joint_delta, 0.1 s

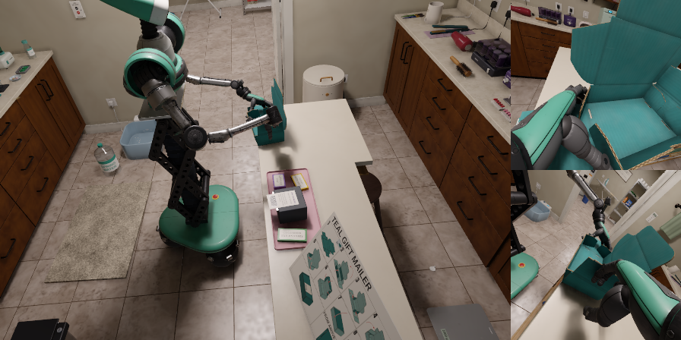R joints 31 35 -29 81 85 -84 -75, 460 -167 992, 0 12 -99, -5 99 12, 47, tips 15 16 124, 24 77 125, 6 79 126, -10 40 66, -22 39 59. L joints -8 21 -14 99 53 -35 22, 433 95 908, 8 -75 -65, -99 -12 3, 96, tips 15 29 111, 21 -126 109, 4 -125 111, -12 -122 112, -25 -107 100. Torso joints 432. Base. Camera 409 -1493 2007, -2 73 -68, 100 -5 -8

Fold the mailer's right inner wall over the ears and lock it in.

R547470442519440476549502t500499500i500500500m500502501r500500501l500500500 L507500497487512492499500t500499501i500503502m500500500r500500500l493501501 B500500500
